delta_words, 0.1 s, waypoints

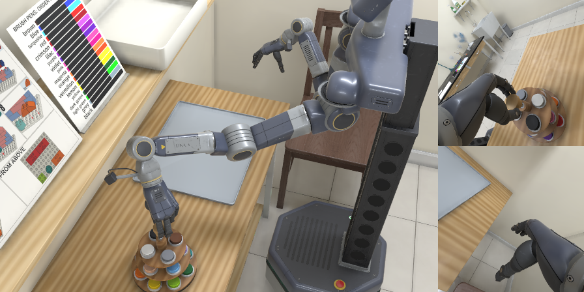R 210 1239 1745, 0 100 0, -95 0 31, 96, tips 15 -12 123, 21 106 124, 4 106 125, -13 107 122, -28 104 102. L -163 1151 858, 0 100 0, -49 0 87, 31, tips 15 -22 124, 23 -68 125, 6 -68 126, -10 -43 56, -22 -42 51. Base. Camera 1357, 0 70 72, 100 0 0

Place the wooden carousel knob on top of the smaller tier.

R away 1 tipaway 0 L left 1 down 2 away 2 cw 1 close 15t499487497i499506499m499507498r500500500l501501501 B500500500
